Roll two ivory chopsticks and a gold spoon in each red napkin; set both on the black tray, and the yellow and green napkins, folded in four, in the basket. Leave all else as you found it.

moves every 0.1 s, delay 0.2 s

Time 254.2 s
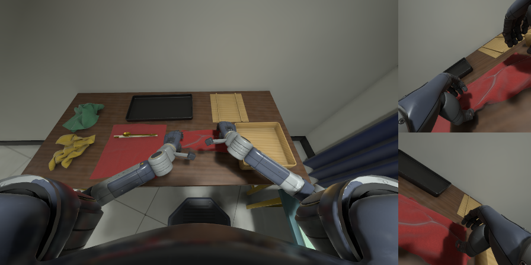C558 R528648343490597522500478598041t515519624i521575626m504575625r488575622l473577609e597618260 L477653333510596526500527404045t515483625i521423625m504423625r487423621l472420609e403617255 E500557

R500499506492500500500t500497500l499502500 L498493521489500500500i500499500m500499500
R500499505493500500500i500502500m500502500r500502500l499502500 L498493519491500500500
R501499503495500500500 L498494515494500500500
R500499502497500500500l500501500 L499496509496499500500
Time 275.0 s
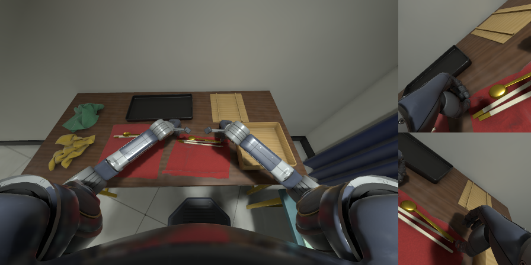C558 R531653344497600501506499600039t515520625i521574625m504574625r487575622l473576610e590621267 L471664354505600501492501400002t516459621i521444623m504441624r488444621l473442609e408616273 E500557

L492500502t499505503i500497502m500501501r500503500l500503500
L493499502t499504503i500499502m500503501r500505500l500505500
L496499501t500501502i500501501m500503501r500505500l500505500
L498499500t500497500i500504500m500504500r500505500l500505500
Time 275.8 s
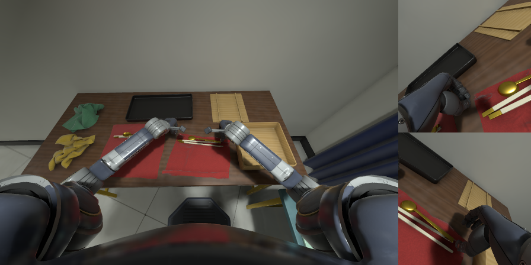C558 R531653344497600501506499600039t515520625i521574625m504574625r487575622l473576610e590621267 L466664356505600501492501400000t515459624i521446625m504447625r488450622l473448609e406615272 E500557

R502498499 L501495498t500498499i500501499m500499500r500498500l500499500
R505496498500500501500 L502490497t500501500i500500499m500498500r500497500l500497500
R510493497 L504486496t500507500i500494500m500493500r500492500l500493500
R514491496500499502500 L506485495t500504500i500498500m500497500r500496500l500495500
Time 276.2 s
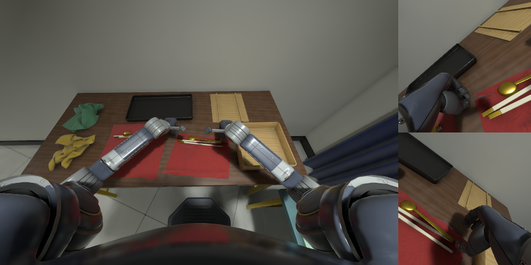C558 R532653344497600501506499600039t515520625i521574625m504574625r487575622l473576610e590621267 L466663355505600501492501400000t515458624i521447625m504448625r488448622l473447609e406615272 E500557

R517488495500498503500 L508487493t500508500i500493500m500493500r500492500l500493500
R520486494500498503500 L509490491t500504500i500497500m500497500r500497500l500496500
R522484494500499503500 L511492489500500501500t500508500i500493500m500493500r500493500l500492500
R522484494500499503500 L513493486500500502500t500503500i500497500m500497500r500497500l500497500
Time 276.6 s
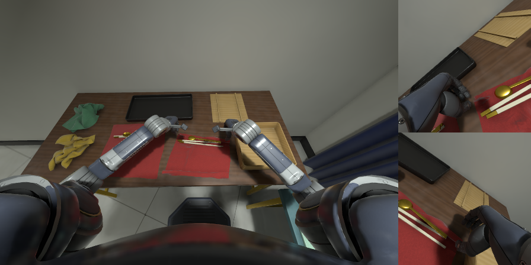C558 R538648342493600501504499600039t515520625i521574625m504574625r487575622l473576610e594620262 L469657353505600501492501400009t515465624i521441625m504441625r488440621l473439609e406614273 E500557

R522484495500498503500e515491489 L515494485500500502500t500506500i500494500m500494500r500493500l500494500
R522485495500498503500e515490490 L515495485499500502500t500503500i500497500m500497500r500497500l500497500e505500507
R519487495499499502500 L514495486499500502500t500505500i500495500m500495500r500495500l500495500
R516489496499499502500 L512496487500500502500m500498500r500498500
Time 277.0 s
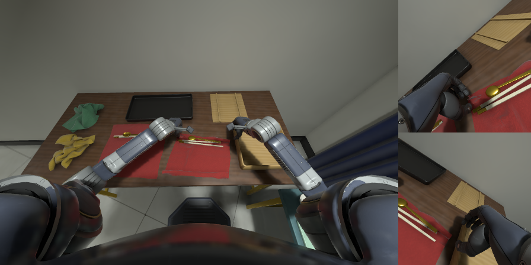C558 R547641341488599501502499600039t515520625i521574625m504574625r487575622l473576610e599617256 L475654348503600501492501400021t515471624i521435625m504435625r488434621l472432609e408616273 E500557

R512491497 L509497490t500504500i500497500m500497500r500497500l500497500
R508493497500500501500 L506498493500500501500
L503499496
R501499499
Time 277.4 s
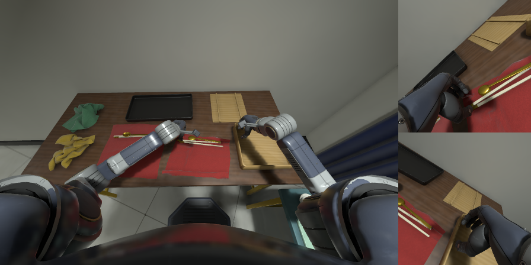C558 R553637339486599500500500600039t515520625i521574625m504574625r487575622l473576610e603614253 L479653343501600500492500400030t514476624i521431625m504431625r488430622l472428609e410616275 E500557

hold
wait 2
Lt500502501i499496502m500502499
Lt500512502i498485503m500514490r500507497l501503499
Lt500524502i496474501m501522474r501526479l504519492
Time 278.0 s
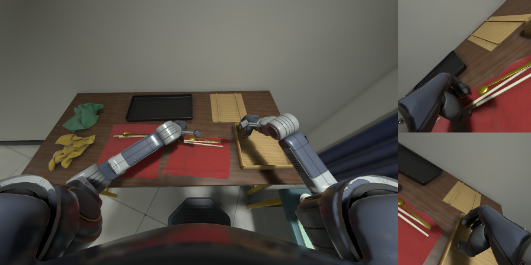C558 R554637339485599500501500600039t515520625i521574625m504574625r487575622l473576610e604614252 L480653343500600500492500400031t514477624i521430625m504430625r488430622l472428609e411616275 E500557

Lt501530498i495472497m502522458r502528462l507531475
Lt501523497i496480496m502511464r505516456l505526461
Lm501501481r501505468l504511464
Lm500500493r500501488l501502481
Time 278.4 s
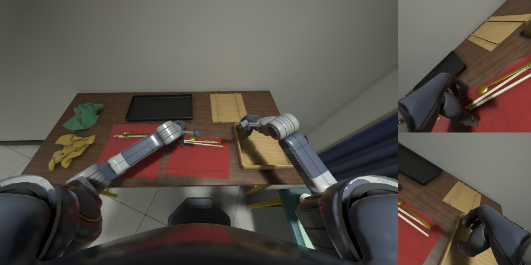C558 R554637339485599500501500600039t515520625i521574625m504574625r487575622l473576610e604614252 L480653343500600500492500400062t515505625i516400626m506456588r490458590l477456591e411616275 E500557

L500499499m500500497r500500498
Lr500500498l501500498
Ll500500498
Lt500488501i500507501r500500497l500499497
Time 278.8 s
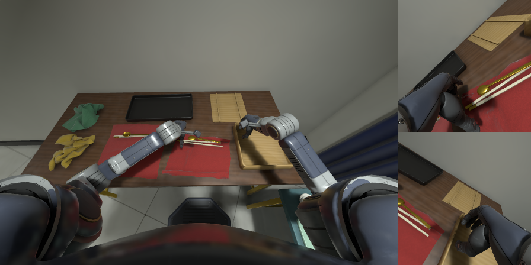C558 R554637339485599500501500600039t515520625i521574625m504574625r487575622l473576610e604614252 L480653343500600500492500400071t515512623i515396624m506456575r490460570l479462563e411616276 E500557

Lt500484500i500512501
Lt500486498i500511500
Lt500490493i500507498l500500499
Lt501488485i500509488
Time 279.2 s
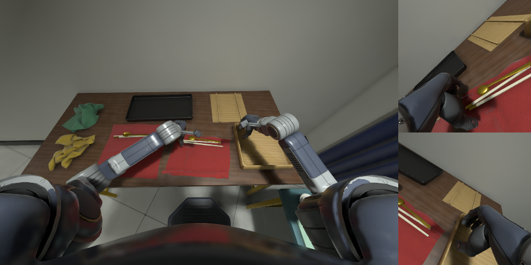C558 R554637339485599500501500600039t515520625i521574625m504574625r487575622l473576610e604614252 L480653343500600500492500400052t515499624i515407627m506456574r490460566l479461560e411616276 E500557

Lt501490486i501512482
Lt501489490i501509485
Lt500489496i501509493
Lt500496499i500502499
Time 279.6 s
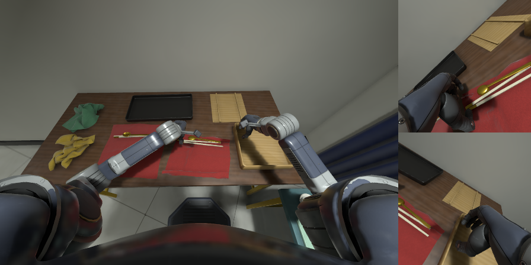C558 R554637339485599500501500600039t515520625i521574625m504574625r487575622l473576610e604614252 L480653343500600500492500400031t517485609i516422611m506456574r490460566l479461560e411616276 E500557

Lt500493498i501509497m500500498r500500498l500500498
Lt500500499i500505500m500501500r499500500l501500500
Lt501500500i500504501m500500501r500500501l500500501
Lt500500501i500499501m500500501r500500501l500500501
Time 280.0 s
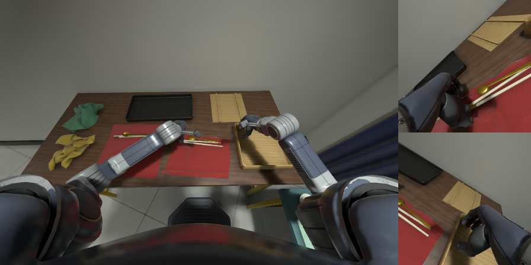C558 R554637339485599500501500600039t515520625i521574625m504574625r487575622l473576610e604614252 L480653343500600500492500400017t517475606i517430606m506456573r490460565l479461559e411616276 E500557

Lt500492498i501508497m500500498r500500499l500500499
Lt500499500i500501500m500500499r499500500l501500500
Li500498501m500500501r500500501l500500501
Lm500500501r500500501l500500501
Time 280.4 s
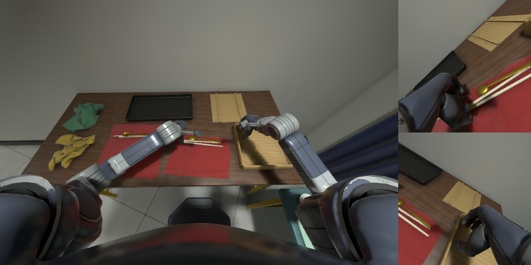C558 R554637339485599500501500600039t515520625i521574625m504574625r487575622l473576610e604614252 L480653343500600500492500400011t517472605i518435606m506457573r490460565l479461559e411616276 E500557

hold
hold
L499503499
L500508499
L500513498
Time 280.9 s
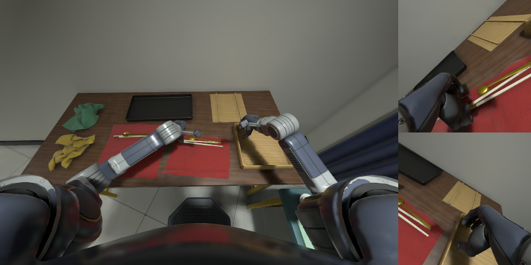C558 R554637339485599500501500600039t515520625i521574625m504574625r487575622l473576610e604614252 L480653343500600500492500400016t517475606i517431608m506457574r490460566l479461560e411616276 E500557

L500517498
L499519498
L500519498e500502496
L500517499e500501497
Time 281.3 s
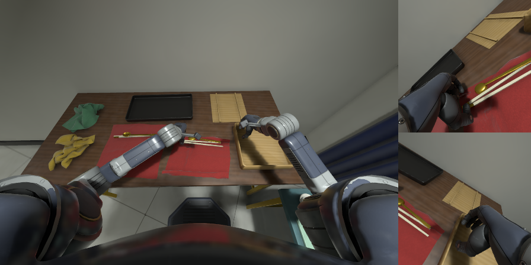C558 R554637339485599500501500600039t515520625i521574625m504574625r487575622l473576610e604614252 L480658343500600500492500400016t517475606i517431608m506457574r490460566l479461560e412618273 E500557

L500514499
L499510499
L500507499
L500506499
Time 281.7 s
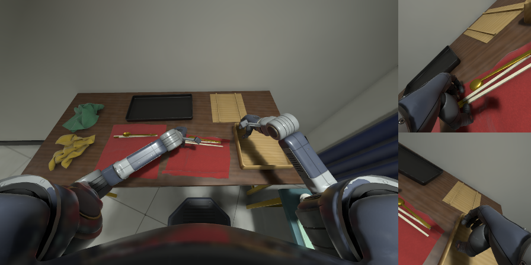C558 R554637339485599500501500600039t515520625i521574625m504574625r487575622l473576610e604614252 L480665342500600500492500400016t517475606i517431608m506457574r490460566l479461560e412619271 E500557

L500505499
L499504499
L499503499
L500502499
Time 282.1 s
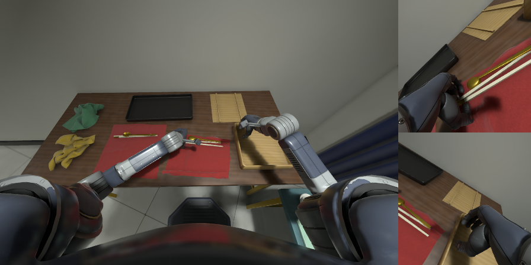C558 R554637339485599500501500600039t515520625i521574625m504574625r487575622l473576610e604614252 L480669342500600500492500400016t517475606i517431608m506457574r490460566l479461560e413620270 E500557

L500501499
hold
hold
hold
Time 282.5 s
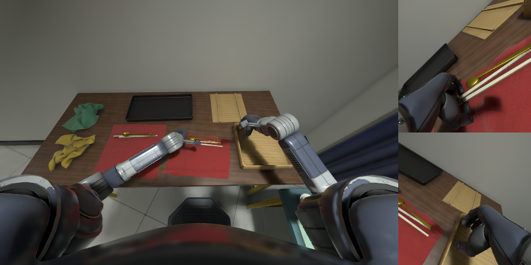C558 R554637339485599500501500600039t515520625i521574625m504574625r487575622l473576610e604614252 L480670342500600500492500400016t517475606i517431608m506457574r490460566l479461560e413620270 E500557

L500500499t500495500i500505500
hold
Li500505500
Li501505500
Lt500499500i500505500
Lt501498500i501505500
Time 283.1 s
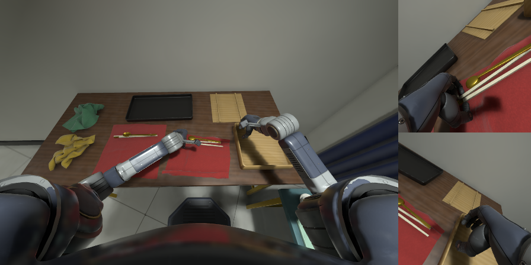C558 R554637339485599500501500600039t515520625i521574625m504574625r487575622l473576610e604614252 L480671342500600500492500400009t517470606i518436608m506457574r490460566l479461560e413620270 E500557

Lt501497500i501505500
Lt500496500i501505500
Lt500499499i500502499r500500499l500500499
Lt500496498i500505497m500500498r500500497l500500497
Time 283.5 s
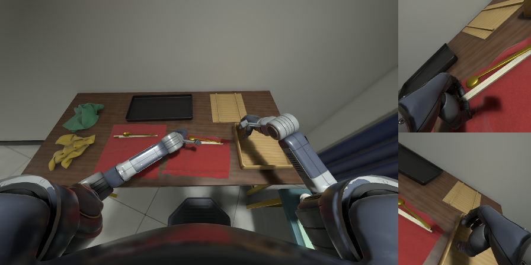C558 R554637339485599500501500600039t515520625i521574625m504574625r487575622l473576610e604614252 L480671342500600500492500400004t518468607i518441608m506457574r490460566l479461560e413620270 E500557

Lt500495497i501506496m500500497l501500497
Li501506497m500500497r500500497l501499497
Lt500495498m500500497r500500497l501499497
Lm500500497r500500497
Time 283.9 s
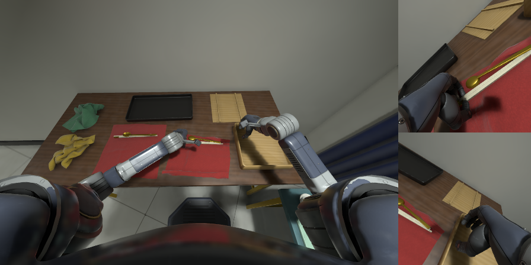C558 R554637339485599500501500600039t515520625i521574625m504574625r487575622l473576610e604614252 L480670342500600500492500400003t518468606i518442608m506457572r490460564l479461558e413620270 E500557

Lm500500497r500500497l500500498
Lm500500497r500499497l500500498
Lm500500497l500500498
L499499499m500500497r500499498l500499498
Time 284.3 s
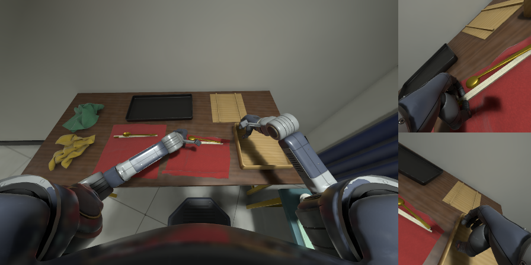C558 R554637339485599500501500600039t515520625i521574625m504574625r487575622l473576610e604614252 L480670342500600500492500400003t518467607i518441609m506457568r490460560l479460554e413620270 E500557

L499497499m500500497r500499498
L499496498m500499498l500499499
L500495498r500499499l500499499
L500496498m500499499r499499499
